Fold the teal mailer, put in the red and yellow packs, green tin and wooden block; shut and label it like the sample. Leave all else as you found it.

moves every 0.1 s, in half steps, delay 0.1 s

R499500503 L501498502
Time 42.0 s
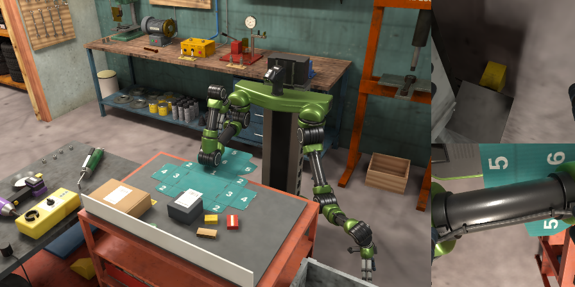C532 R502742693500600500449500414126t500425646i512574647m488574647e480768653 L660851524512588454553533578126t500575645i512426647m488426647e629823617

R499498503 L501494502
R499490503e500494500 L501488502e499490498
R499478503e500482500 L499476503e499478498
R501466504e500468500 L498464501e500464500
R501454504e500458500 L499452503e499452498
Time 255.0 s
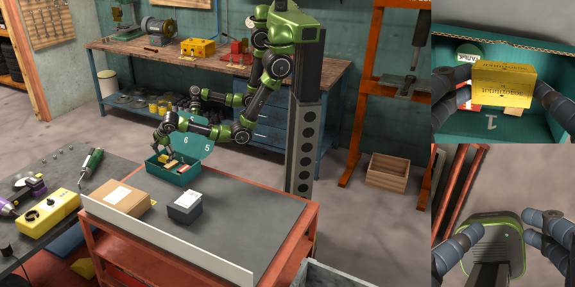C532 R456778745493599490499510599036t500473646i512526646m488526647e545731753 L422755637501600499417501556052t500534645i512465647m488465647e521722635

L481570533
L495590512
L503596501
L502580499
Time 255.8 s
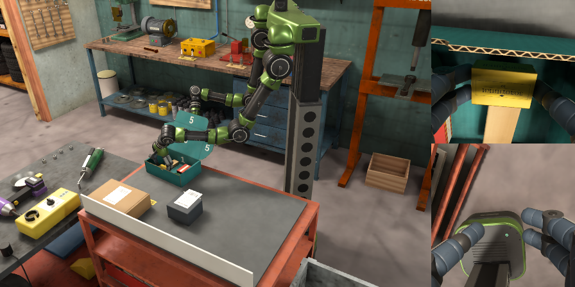C532 R456778745493599490499510599036t500473646i512526646m488526647e545731753 L418776643500600500420500560052t500534645i512465647m488465647e519721637

hold
hold
L502500499
hold
hold
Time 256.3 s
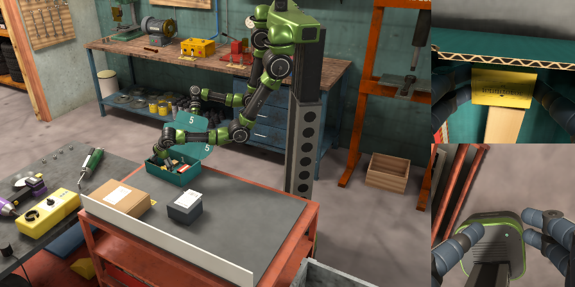C532 R456778745493599490499510599036t500473646i512526646m488526647e545731753 L418779643500600500420500560052t500534645i512465647m488465647e519722637

R509464503487528504500t500498500i500502501m500502500 Lt500496499i500504499m500504499
R517430507471558509500t500497500i500504501m500503500 Lt500501500i500501500m500501500
R522400510460582513500m500503500 Lt500502500i500498500m500498500
R526388510454590513500t500497500i500503500m500503500 Lt500502500i500497500m500497500
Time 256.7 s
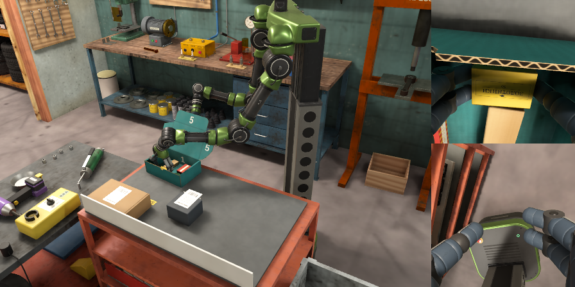C532 R457772746488598483515518597040t500471646i512528647m488528647e548732752 L418779643500600500420500560054t500536645i512465646m488465647e519722637

R526384509452592513500t500497500i500503500m500503500 Lt500503500i500496500m500496500
R528384508452594513500t500497500i500503500m500503500 L502496499t500506500i500494500m500494500
R527384506452594515500t500497500 L500476500i500496500m500496500
R525390507454590515500m500502500 L500454500i500497500m500497500
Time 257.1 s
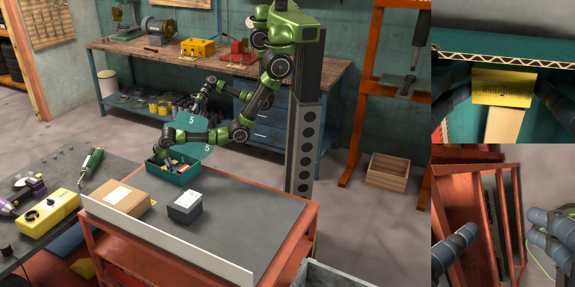C532 R461754747469590470556543571046t500468646i512531647m488531647e564732748 L418779643500600500420500560062t500540645i512460647m488460647e519722637

R518418505466566511500 L502428499
R511452503 L503412501
L503400501
L504398501503500501500t500499500i500501500m500501500
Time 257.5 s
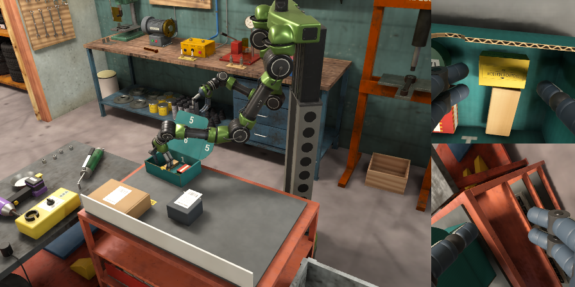C532 R463742747454583468573556539048t500466646i512532647m488532647e578730742 L419768643500600500420500560066t500542645i512459647m488459647e519721637

L526410496511496513500t500495500i500503500m500503500
L551428490521490527500t500496500
L575442486529484537500
L586448485532482542500t500494500i500505500m500505500
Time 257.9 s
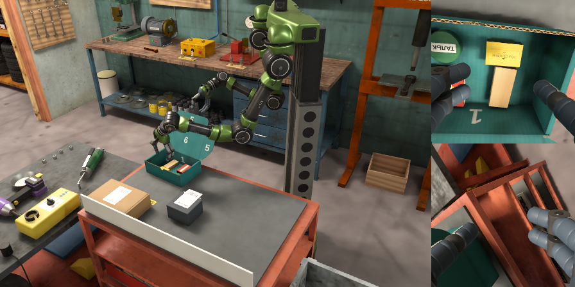C532 R462742747453582468573556538048t500466646i512532647m488532647e579730742 L422754643491599506419490557061t500539645i512461647m488461647e522723637

L588448487532482542500t500499500i500501500m500501500
L588452487533482544500t500496500i500503500m500503500
L587452489533482544500i500503500m500503500
L582454488532482542500i500502500m500502500
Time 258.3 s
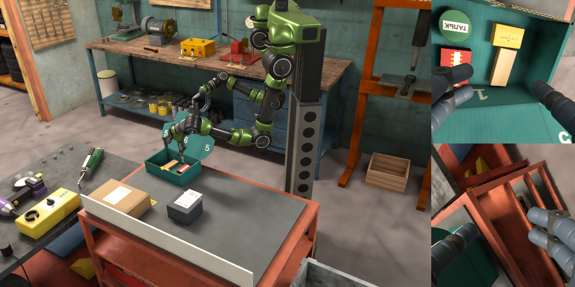C532 R463741747453582468573556538048t500466646i512532647m488532647e579730742 L435746641467592521419461545055t500536645i512463647m488463647e544730636

L560466491524488530500t500494499i500505499m500505499
L536480495514492517500t500499500i500501500m500501500
L514492498t500496500i500504500m500504500
Lt500502500i500501500m500501500
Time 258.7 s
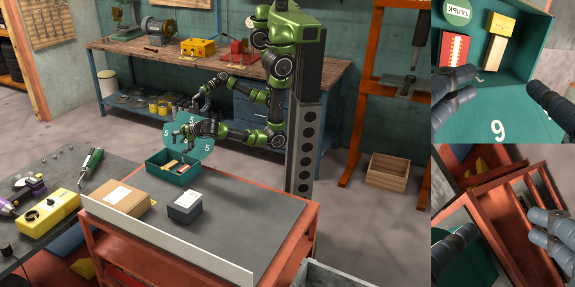C532 R463741747453582468573557538048t500466646i512532647m488532647e579730742 L444741640451582529424444533048t500532645i512467646m488467646e562732640

Lt500502500
hold
hold
hold
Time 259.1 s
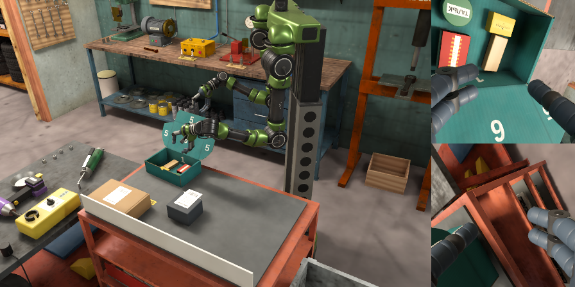C532 R463742747453582468573556538048t500466646i512532647m488532647e579730742 L444741640451582529424444533048t500533645i512468646m488468646e563732640

R506498498 L504498499
hold
R504498499
hold
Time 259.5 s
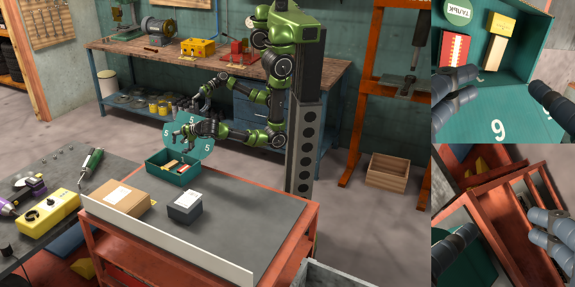C532 R463741747453582468573556538048t500466646i512532647m488532647e579730742 L444741640451582529424444533048t500534645i512468646m488468646e563732640

hold
B500498502
B502493509
B504486520
B506477532
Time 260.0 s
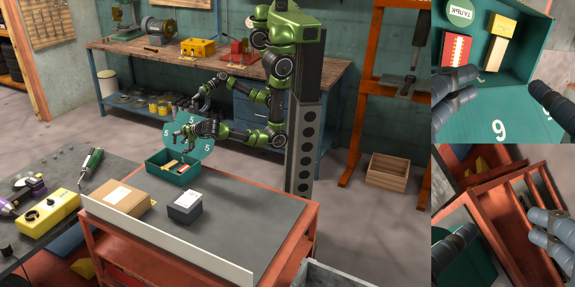C532 R462741746454582467572556540048t500466646i512532647m488532647e579730743 L445741639451582528424443532048t500534645i512468646m488468646e564732641

B508469543
B510463552
B512457560
B514452567
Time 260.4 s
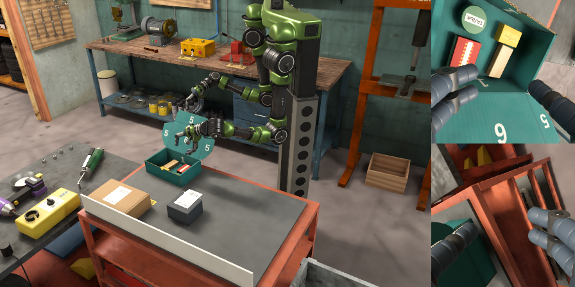C532 R452741744458582461567557548048t500466646i512532647m488532647e569730754 L449741635447582522420443522048t500534645i512468646m488468646e566732650

B515448574
B517445578
B517442582
B518441583
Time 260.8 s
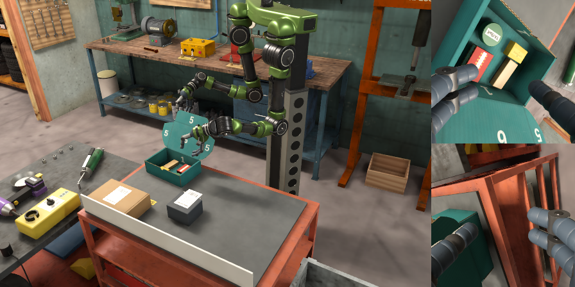C532 R437741737468582453555556562048t500466646i512532647m488532647e550730771 L457741629444582510418443504048t500534645i512468646m488468646e568732669

B518441584
B518442582
B517444579
B516448575
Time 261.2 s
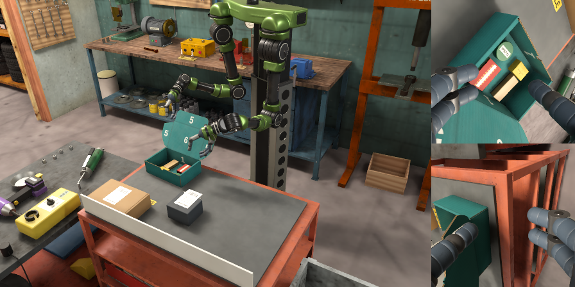C532 R421741725480582447539557573048t500466646i512532647m488532647e523730785 L466741626443582496419443485048t500534645i512468646m488468646e565732690

B515452569
B513456562
B510462553
B508469545
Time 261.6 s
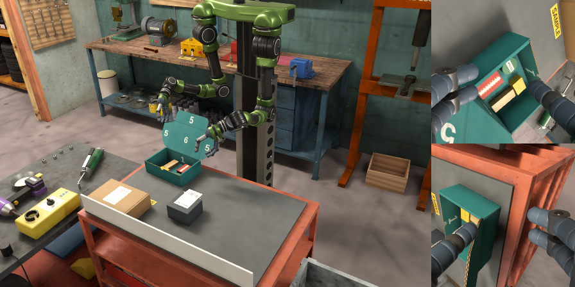C532 R411741713490582444524556579048t500466646i512532647m488532647e499730791 L474741624445582486423444469048t500534645i512468646m488468646e559732707

B506476534
B504483524
B502491512
hold
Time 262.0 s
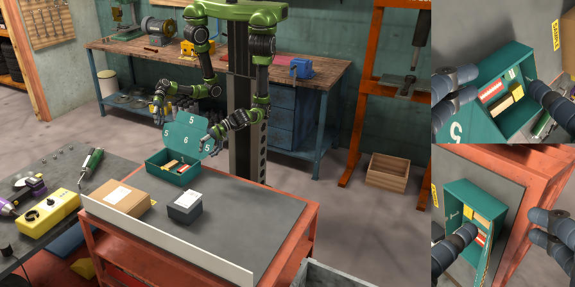C532 R408741707496582443517556581048t500466646i512532647m488532647e486730793 L479741624447582481426444462048t500534645i512468646m488468646e555732716

hold
hold
hold
hold
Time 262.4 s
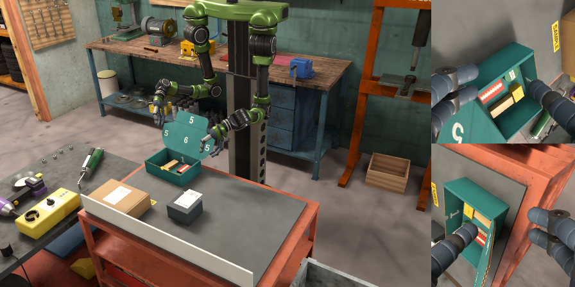C532 R408741706495582443517556581049t500466646i512532647m488532647e485730793 L479741623447582481427443462048t500534645i512468646m488468646e554732716

L504500507
R505500496 L530502535500498500500
R511498488 L559504567
R516498484499500498500 L579502597503496501500
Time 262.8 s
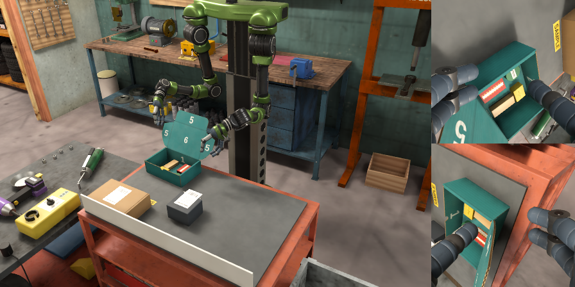C532 R408742706496582443517556581049t500466646i512532647m488532647e485730793 L481741626447582480427444462048t500534645i512468646m488468646e555732717

R515498482 L580498607503496501500
R513500488 L558498582
L532498548500498500500
hold
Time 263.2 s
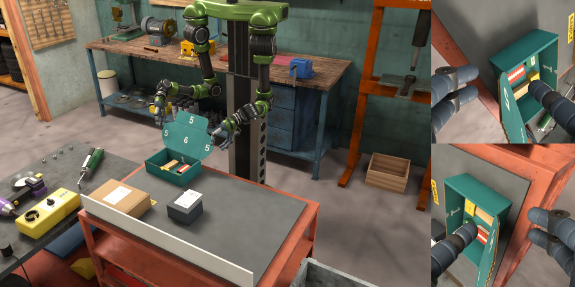C532 R410741703496582443517556581049t500466646i512532647m488532647e485730794 L492741640447582480428443460049t500534645i512468646m488468646e561730736

hold
hold
R501498502
hold
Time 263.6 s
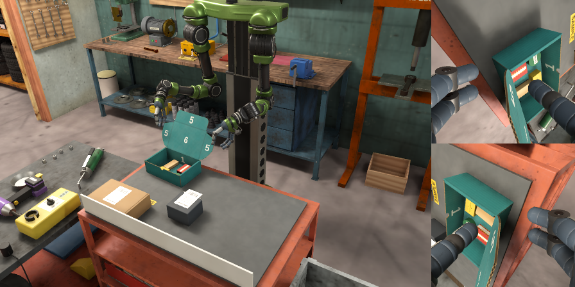C532 R410742703496582443517556581049t500466646i512532647m488532647e485730794 L493741641447582480428443460049t500534645i512468646m488468646e562729738

R503498501t500501500i500499500m500499500 L499498503t500497500i500502500m500502500
R512498492501504502500t500505499i500496499m500497499 L490498509499498498500t500495500i500504500m500504500
R522498484503506503500t500504500i500496500m500496500 L478498517496496495500t500498500i500503500m500503500
R531498478504508507500t500505499i500496499m500496499 L470498524496492493500t500498500
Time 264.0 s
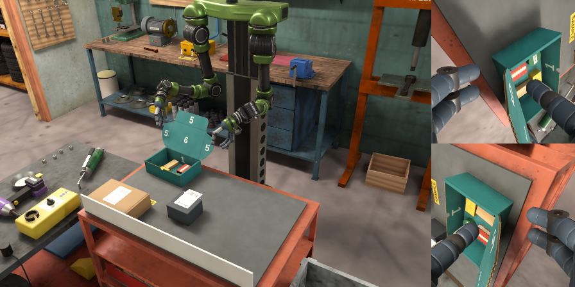C532 R411741702496582444518556581045t500469645i512530647m488531646e485730795 L492741642447582479428444460044t500531645i512470646m488470646e562729738

R536498476506508506500t500511497i500491498m500491498 L467498527494492494500t500491498i500507499m500507499
R536498476505508509500t500504500i500496500m500495500 L467498527496492493500t500496500i500504500m500505500
R536498476504508507500t500502500i500498500m500499500 L467500527496492493500t500496500i500504500
R536498476504508507500t500507498i500494499m500495499 L464498526495492491500t500498502i500503501m500504501
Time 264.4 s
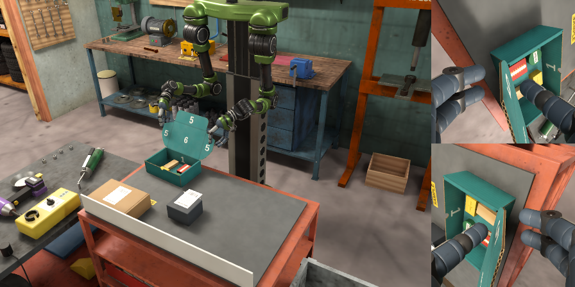C532 R416741698490584447519554582031t500476644i512524646m488524646e485729799 L487741646452584475427446458033t500525644i512475646m488475646e567728739

R536498474506508506500t500503501i500496501m500497501 L466498525494492494500t500497501i500504501m500504501
R527498481 L473498519494494495500t500496500m500505500
R517498488504502505500t500501502i500498501m500498501 L483498514497498497500t500495500i500505500m500505500
R507498496t500503500i500496500m500496500 Lt500495500i500506500m500505500
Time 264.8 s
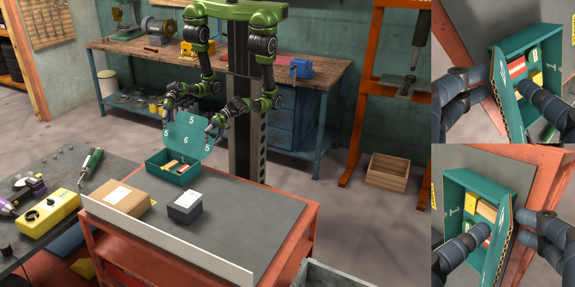C532 R421741695485585450521552583025t500479645i512520647m488522646e482728803 L482741649456585471427447457027t500522645i512478647m488479647e571728737

R503498497501498502500t500505500i500495500m500495500 L499498503497502499500t500495500i500506500m500505500
R501498497501496502500t500505500i500495500m500495500 L500498500497504499500t500495500i500505500m500505500
Rt500504500i500495500m500496500 Lt500496499i500504499m500504499
R500500500501496502500t500504500i500495500m500495500 L500498500497504499500t500489496i500509497m500509497
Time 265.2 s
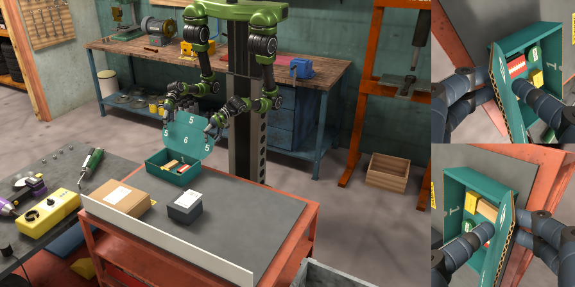C532 R422741694484585450519552583016t500484645i512516647m488517646e481729804 L481741650457585470426448458015t500516645i512484647m488485647e572728737

Rt500505500i500495500m500495500 Lt500495500i500505500m500505500
R500498500501496502500i500495500m500495500 L500498500497504499500
R499496498502492506500t500505500i500495500m500495500 L497498499497508497500t500505502i500498501m500502502
R496492489506468519500t500499500i500499500m500495500 L491494492484532488500m500504501
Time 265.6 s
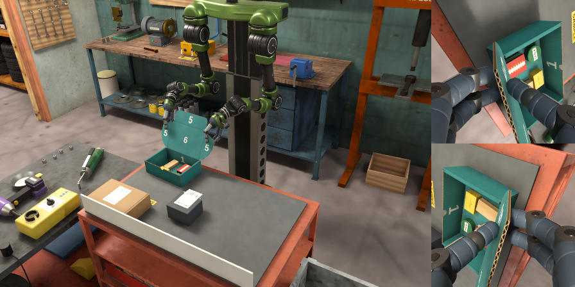C532 R421741694485585450517552584007t500488646i512512647m488512647e481729803 L481741649457585470425448460006t500512645i512488647m488490646e572728736

R491488480510442532500t500499500i500500499m500495500 L481488485471558480500m500505500
R491484473511426541500m500495500 L476484485464574478500t500493498i500506498m500504498
R497484470509422541500t500504498i500495498m500499499 L473482488464576480500t500484494i500513496m500509495
R502484472508426539500t500513494i500487495m500493496 L472484492467574481500t500478490i500518493m500512493
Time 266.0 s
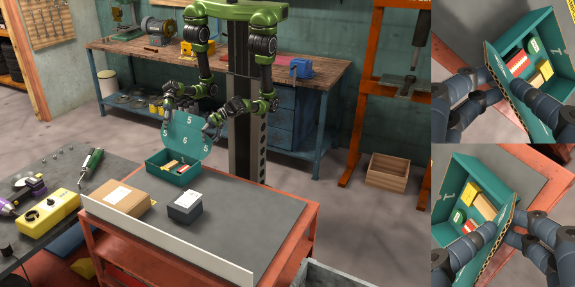C532 R420740691485585450484548587007t500486646i512514648m488507647e478730797 L479739648457585471413452491006t500514645i512485647m488495646e566730732

R507486475506426538500t500520490i500479491m500488493 L474486498465574482500t500484492m500509495
R514488479504422545500t500522489i500475489m500486493 L475488508458578482500t500486493i500521491m500509496
R522492484502416552500t500519490 L478492516448584483500t500484492i500522490m500511494
R527496487498412559500m500488494 L478496524443588485500t500483491i500522490m500512494
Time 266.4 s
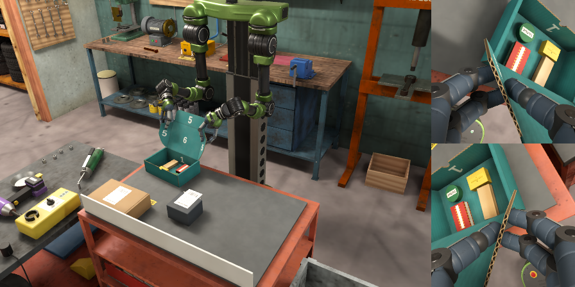C532 R421738687486584447441536572000t500492644i512511647m488503644e472732788 L475738647454584471413465535000t500509644i512487647m488497644e559732724

R532498488497410562500i500480491m500487494 L479498528439592486500
R535500491493410563500t500518491m500486493 L481502531439592488500
R538504494491410564500 L484504535438592490500i500519491m500513493
R539506496490410562500 L486506536439590492500
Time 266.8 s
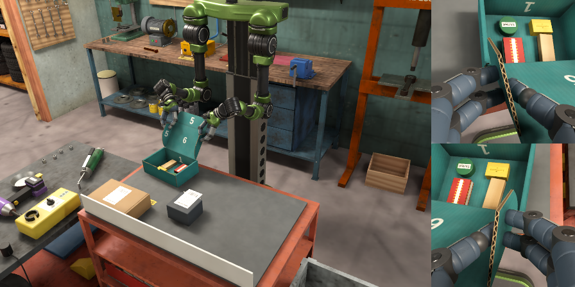C532 R425738685486578439406510534000t500491644i512508646m488504644e468732784 L471737650446578469441491580000t500509644i512489646m488496644e556732719

R537508499490418556500i500484493 L488508535444582495500
R522504503491460526500 L497506524471540501500i500516492m500515493
R507502508492506494500t500520489i500487493m500484492 L506502511502492508500
R494498513494546468500 L515498500528454514500i500513493
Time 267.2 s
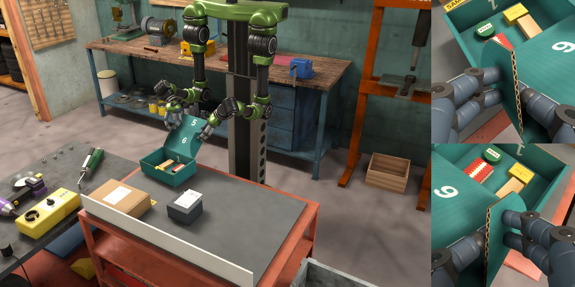C532 R430739684490572431401485498000t500490645i512506646m488505644e467732783 L470738654437572471473515595000t500509644i512492645m488495644e555732717

R488498514495560458500 L517498495537440518500
R491496511495550466500 L515498493530452514500
R494498506
hold
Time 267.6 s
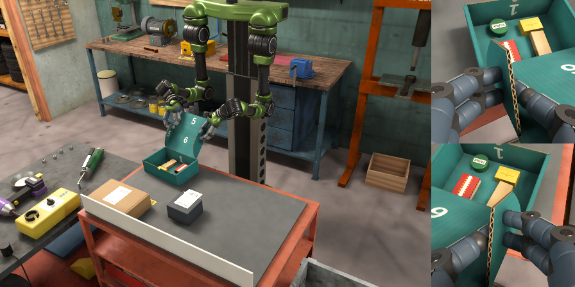C532 R428738686486573433403503525000t500491644i512507646m488505644e471732788 L472738654440572466448497586000t500509644i512492645m488496644e559732723

L502500499503496503500
R501500502
hold
hold
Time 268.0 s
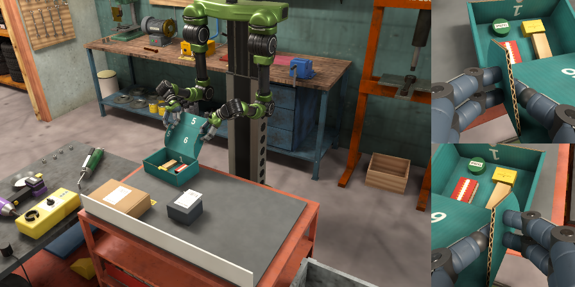C532 R427738686485573433404506528000t500491644i512507646m488504644e472732788 L472738653440573466446494584000t500509644i512492645m488496644e559732724

L503496491523482512500t500491496i500507497m500508497
L506496479545464521500t500499500i500501500m500501500
L509496468562448531500t500502500i500499500m500499500
L511492463569446533500t500500499
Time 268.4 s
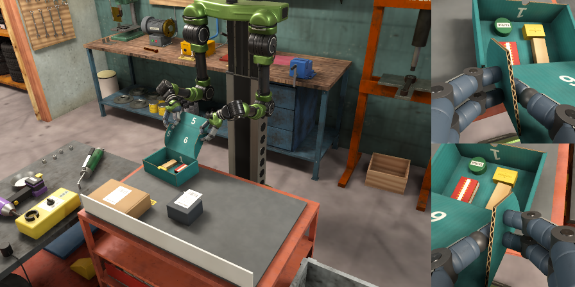C532 R428738686485573433404506528000t500491644i512507646m488504643e472732789 L473738651439573469438480576000t500511645i512491646m488496644e559732724

L515476455578456528500t500501499i500499499m500498499
L519458448583472524500t500499500m500500499
L527456445589486522500t500508500i500490500m500489501
L533468452591492521500t500506501i500493501m500491502
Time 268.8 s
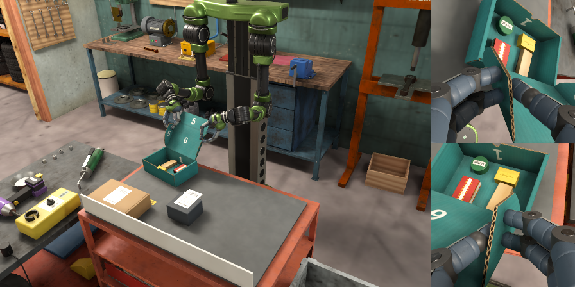C532 R428738686485573433404506528000t500490644i512508646m488504643e472732789 L475734644433573486429444543003t500512645i512490645m488494644e557732721

L542494466593494521500t500510500i500489501m500483502
L548518480592494519500t500504501i500496501m500492502
L553542494590496520500t500507500i500493501m500491501
L552554504590496520500
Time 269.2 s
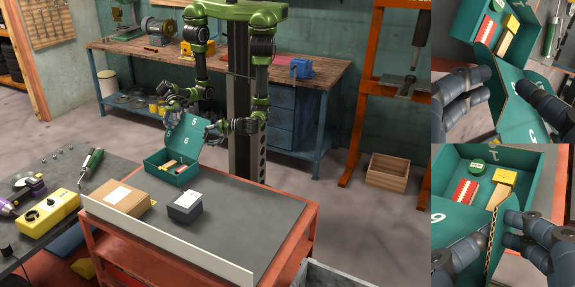C532 R428739686485573433404506528000t500491644i512508646m488504643e472732789 L481733639425563520436423506024t500521645i512480646m488480646e553732710

L541558516590494520500t500506500i500494500m500495500
L526552528592494519500
L506540540592494519500t500504500i500496500m500496500
L491528549586494519500t500504500i500496500m500496500
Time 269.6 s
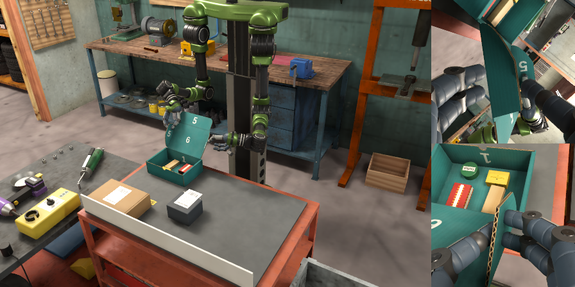C532 R428738686485573433404506528000t500491644i512508646m488504643e472732789 L487742642418538544446424464035t500527645i512475646m488475646e553732709

L468512550563496513500t500507500i500493500m500493500
L449498546t500504500i500496500m500496500
L439492540t500505500i500495500m500495500
L439492540t500501500i500499500m500499500
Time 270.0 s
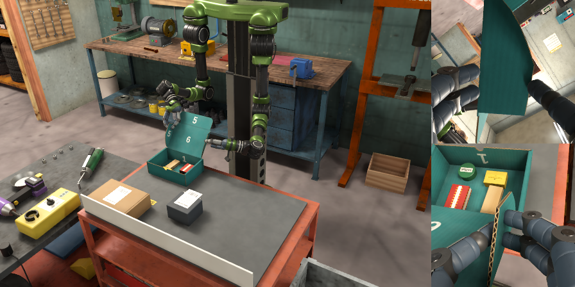C532 R428738686485573433404506528000t500491644i512508646m488504643e472732789 L481743649416515551452437440047t500534645i512469647m488469647e554732715

L450496535
L465496528t500500501i500503500m500503500
Rt500518490i500488495m500480490 L472498524t500494499i500505499m500505500
Rt500517491i500490496m500481492 L476500522i500504499
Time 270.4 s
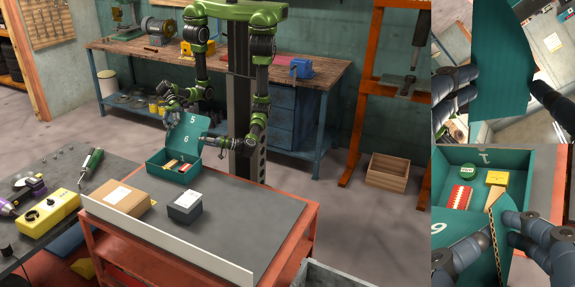C532 R427739687484573433404505528000t500492644i512506645m488509645e472732788 L474742654416515552451437439050t500535646i512469647m488467646e555732718

L476500524i500503499m500506500
L476500522t500495499i500502500
L479500519t500496499i500503500m500507500
Rt500514492i500491496m500474489 L484500516501496502500t500495500i500504500m500507501
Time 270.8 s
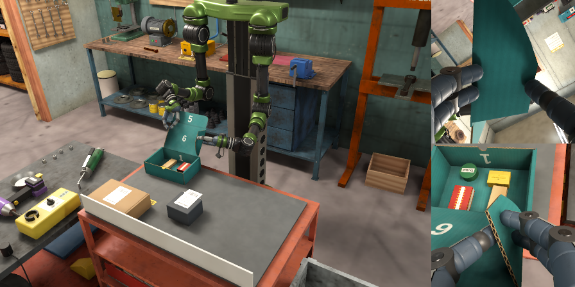C532 R427738687483573434404504528000t500494643i512505646m488515647e472732788 L472742657416516552451437440042t500530645i512473646m488469645e555732719

Rt500516490i500486493m500475491 L487500512t500494499
L489500512i500503500m500508501
L489500512499496503500t500493498i500503499m500509500
L490502514t500492498m500510500
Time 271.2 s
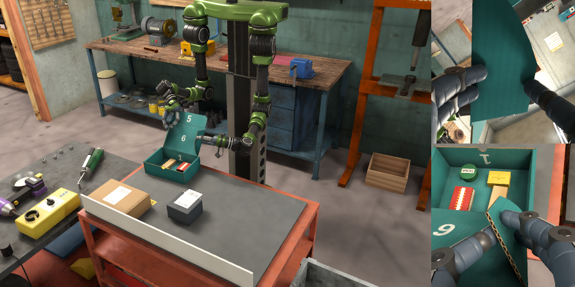C532 R426738687483573434404504528000t500494643i512505646m488517647e471732788 L471743658416515552451437439040t500529645i512476646m488469645e556732719

L490502514499494503500t500491498i500503499m500511500
Lt500491498m500512500
L489502512t500490498i500503500
L489502512t500489497m500513499
